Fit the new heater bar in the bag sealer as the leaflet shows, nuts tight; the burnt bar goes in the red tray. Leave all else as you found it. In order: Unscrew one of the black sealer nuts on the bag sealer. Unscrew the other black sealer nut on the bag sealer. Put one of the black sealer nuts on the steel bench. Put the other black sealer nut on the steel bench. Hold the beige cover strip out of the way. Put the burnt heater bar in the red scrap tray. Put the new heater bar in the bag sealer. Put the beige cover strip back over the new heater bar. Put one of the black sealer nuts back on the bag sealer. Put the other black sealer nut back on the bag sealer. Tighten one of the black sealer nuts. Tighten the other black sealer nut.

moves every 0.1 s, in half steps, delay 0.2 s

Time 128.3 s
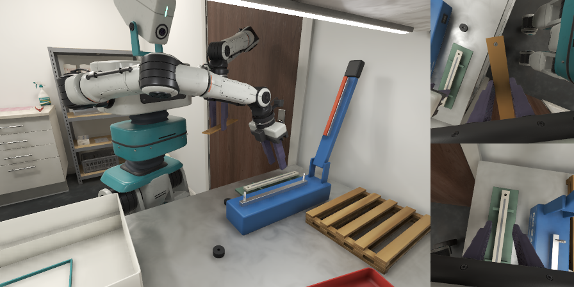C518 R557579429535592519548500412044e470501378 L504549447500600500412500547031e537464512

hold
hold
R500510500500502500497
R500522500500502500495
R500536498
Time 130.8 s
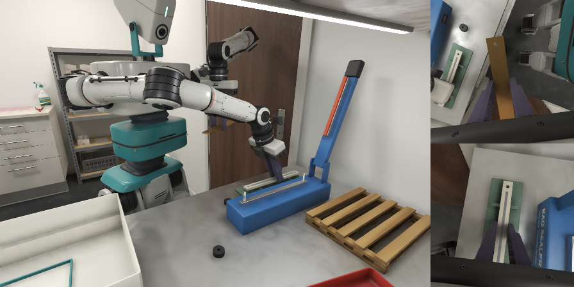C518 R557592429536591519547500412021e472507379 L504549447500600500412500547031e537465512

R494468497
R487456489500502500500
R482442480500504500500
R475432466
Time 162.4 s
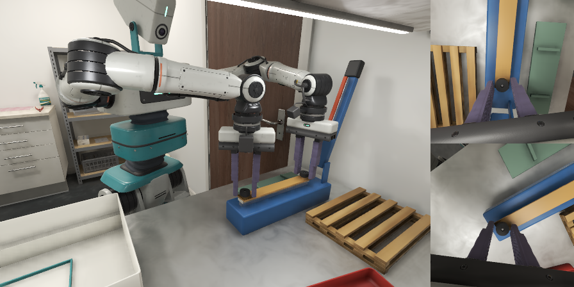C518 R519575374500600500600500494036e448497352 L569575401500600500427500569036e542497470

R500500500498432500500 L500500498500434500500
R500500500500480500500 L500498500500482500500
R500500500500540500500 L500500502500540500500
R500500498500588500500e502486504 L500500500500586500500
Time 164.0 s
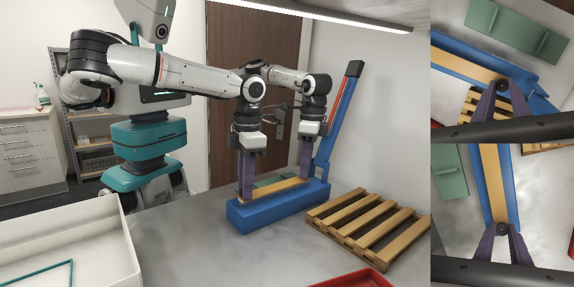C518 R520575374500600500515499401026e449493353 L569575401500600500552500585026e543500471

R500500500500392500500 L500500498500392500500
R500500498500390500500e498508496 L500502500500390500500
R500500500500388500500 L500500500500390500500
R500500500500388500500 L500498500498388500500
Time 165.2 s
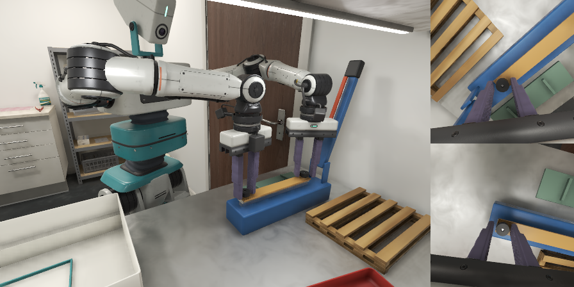C518 R519575374500600500580499560026e448499351 L569575401500600500400500505027e541495470

R500500498500608500500 L500500500500608500500
R500500498500612500500 L500500500500612500500
R500500498500612500500e500486504 L500500500500612500500
R498500498500612500500 L500500500500612500500
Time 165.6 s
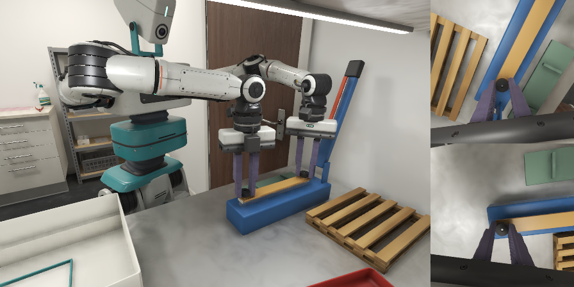C518 R519575374501600500599500512026e448498352 L569575401500600500416500555026e541496470

R498500498500612500500 L500500500500610500500
R498500498500612500500 L500500500500610500500
R498500500500610500500 L500500500500612500500
R498500500500604500510e503484506 L500500500500604500510
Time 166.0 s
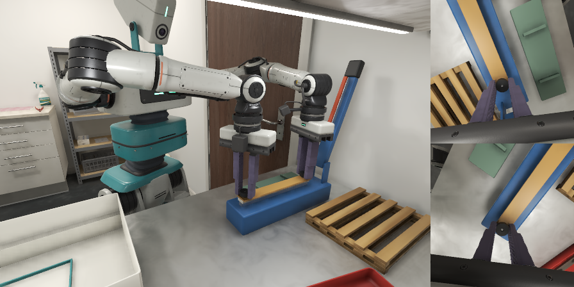C518 R520575374500600500575499434026e448496353 L569575401500600500485500599026e542498470

R498500500500568500500 L500500500500566500500
R498500500500518500500 L500500500500518500500
R500500500500458500500 L500500500500460500500
R500500500500412500500 L500500500500412500500
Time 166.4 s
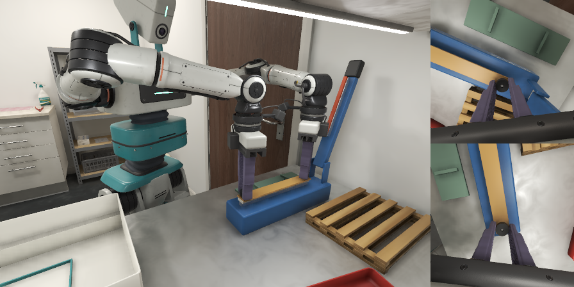C518 R519575374500600499514499401036e449493353 L569575401500600500552500585032e543499471

R500500500500394500500 L500500500500392500500e496488496
R500500500500390500500 L498500498500390500500
R500500500500388502500 L500500500500390500500
R500500500500388502500e502506500 L500500500500388500500
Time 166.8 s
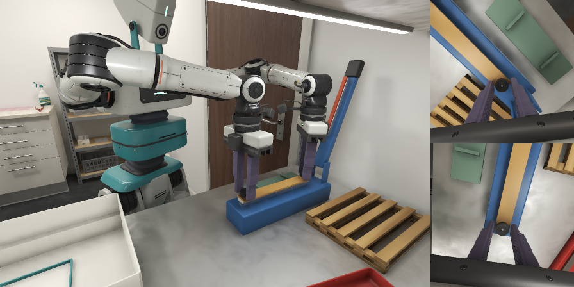C518 R519575374500600500562499421036e448495353 L569575401500600500503500600036e542498470

R500500500500388500500 L500500500498388500500
R500500500500390500500 L500498500498390500500
R500502500500390500500 L500500500500390500500
R500500500500396500484 L500500500500396500484
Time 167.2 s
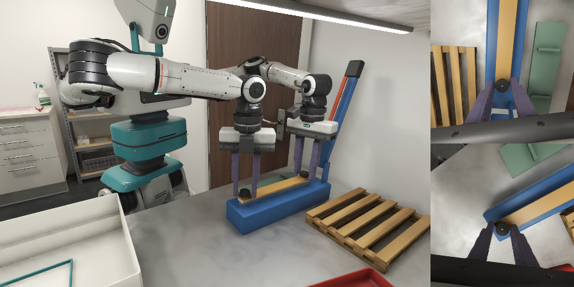C518 R519575374500600500600500504036e448498352 L569575401500600500421500561036e542496470

R500500498500432500500 L500500500500432500500e496490496
R500500500500482500500 L500500500500480500500
R500500502500542500500 L500500498500542500500
R500500502500586500500e502488504 L500500500500588500500
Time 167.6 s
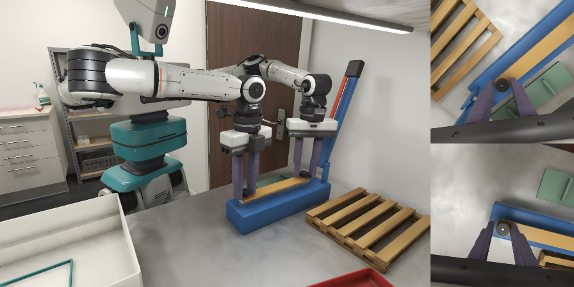C518 R519575374500600500580500560036e448500351 L569575401500600500400500505027e541495469

R498500500500608500500 L500500500500608500500
R498500500500612500500 L500500500500612500500
R498500500500612500500 L500500500500612500500
R500500500500610500500e503486506 L500500500500612500500
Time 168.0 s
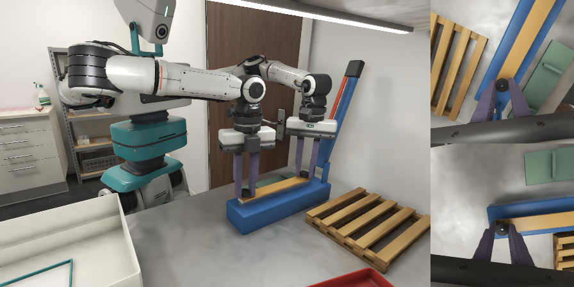C518 R519575374501600500599500511026e448498352 L569575401500600500416500555026e542496470

R500500500500610500500 L500500500500610500500
R500500500500612500500 L500500500500610500500
R500500500502612500500 L500500500500612500500e500500500
R500500500502604500500 L500500500500604500500
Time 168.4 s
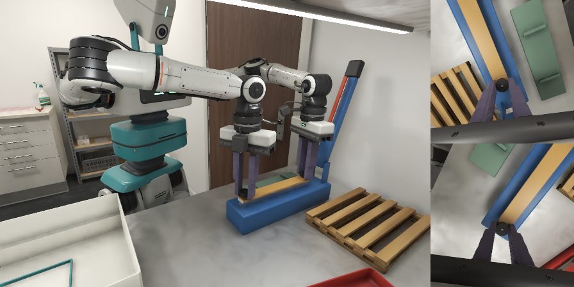C518 R519575374500600499575500434026e449495353 L569575401500600500485500599026e542499470

R500500500500564500500 L500500500500564500500
R500500500500524500500 L500500500500524500500
hold
hold
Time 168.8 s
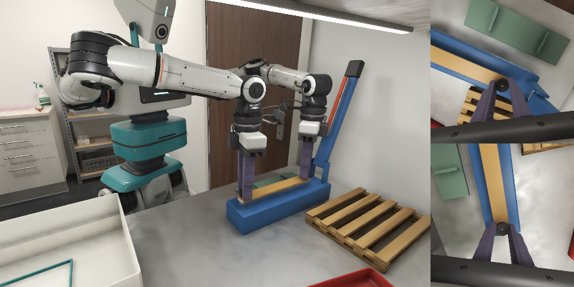C518 R519576374500600500514500401026e449494353 L569575401500600500553500585026e543499471

R500500500500500500510 L500500500500500500510
R500498500500494500500 L500500500500494500500
R500498500500456500500 L500500500500456500500
R500498500500414500500e496504496 L500500500500414500500
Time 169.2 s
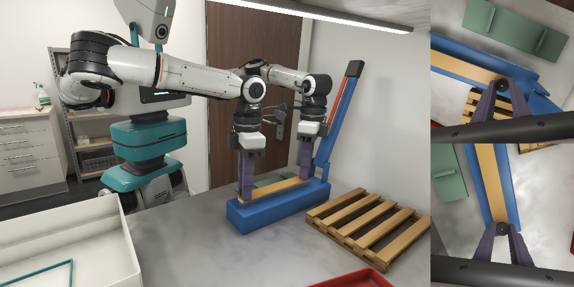C518 R519576374500600500515500401026e449494353 L569575401500600500552500585026e543499470

R500500500500394500500 L500498500500394500500
R498500500500388500500 L500498500500390500500
R498500498500388500500 L500500500500388500500
R500500500500390500500 L500502500500388500500
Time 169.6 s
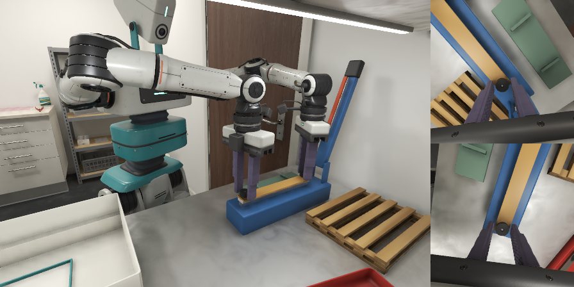C518 R519575374500600500577500436036e448496352 L569575401500600500482500598036e542498470

R500502500498390502500 L500500500500388500500e496490498
R500500500498388502500 L500500500500388500500
R500500502500388500500e502504500 L500498500498390500500
R500500500500396500484 L500500500498398500484
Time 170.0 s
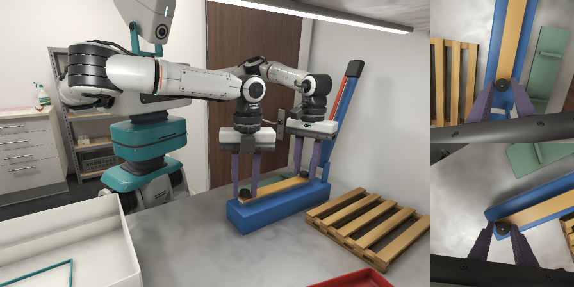C518 R519575374500600499600500504036e448498352 L569575401500600500421500561036e542497470

R500500500500434500500 L500500500500434500500
R500500500500482500500 L500500500500480500500
R500500498500540500500 L500500500500540500500
R500500500500586500500 L500500500500588500500
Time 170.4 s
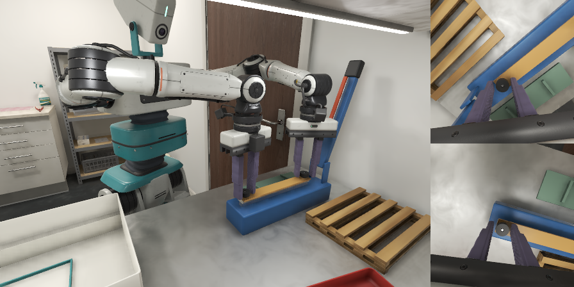C518 R519575374500600500580500560036e448499352 L569575401500600500400500505036e541495470

R500500498500608500500 L500500500500608500500e500502502
R500500498500612500500 L500500500500610500500
R500500498500612500500e500486504 L500500500500612500500
R498500498500612500500 L500500500500612500500
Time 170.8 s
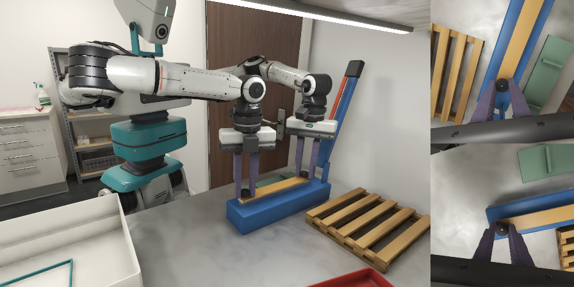C518 R519575374500600500600500501026e448498352 L569575401500600500423500563026e542496470

R498500498500612500500 L500500500500612500500
R498500498500612500500 L500500500500610500500
R498500498500612500500e500486504 L500500500500610500500
R498500498500604500510 L500500500500604500510
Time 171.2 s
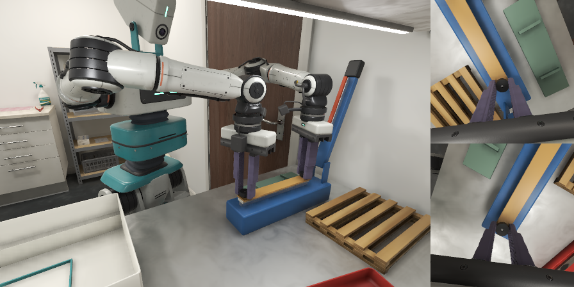C518 R520575374500600500568500426026e449496353 L569575401500600500496500600026e542498470

R498500500500566500500 L500500500500568500500
R498500500500518500500 L500500500500518500500
R498500500500460500500 L500500500500460500500
R500500500500412500500 L500500500500412500500
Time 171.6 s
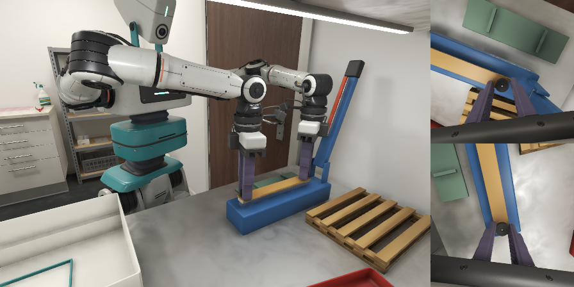C518 R519576374500600500514500401035e449494353 L569575401500600500553500585036e543500470

R500500500500392500500 L500500500500392500500e496486500
R500500500500390500500 L500500498500390500500
R500500500500388500500e500506498 L500500498500388500500
R500502500500388500500 L500500500500388500500
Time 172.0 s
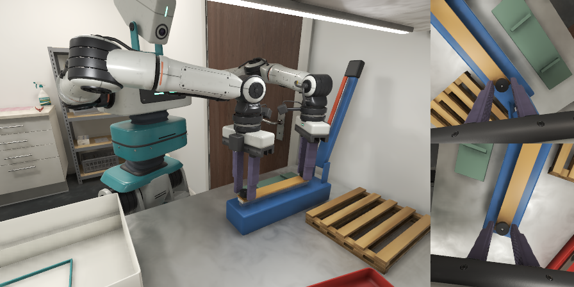C518 R519575374500600500577500436036e448496352 L569575401500600500482500598036e542498470

R500500500500390500500 L500500502500390500500
R500500500500390500500 L500500500500390500500
R500500500500388502500 L500500498500388500500
R500500500500396500484 L500500500500396500484
